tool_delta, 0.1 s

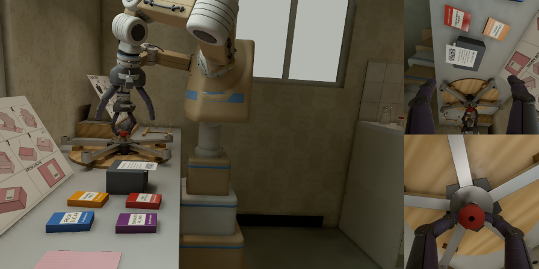R -342 245 1201, 0 100 0, -72 0 -69, 37, tips 0 -27 145, 0 27 146. L -210 107 770, -11 95 29, -94 0 -34, 126, tips 0 75 146, 0 -74 147. Base. Camera 1125, 1 19 98, 100 -6 0

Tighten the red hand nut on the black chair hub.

R499500500500500524487t500504499i500494498 L500500500 B500500500
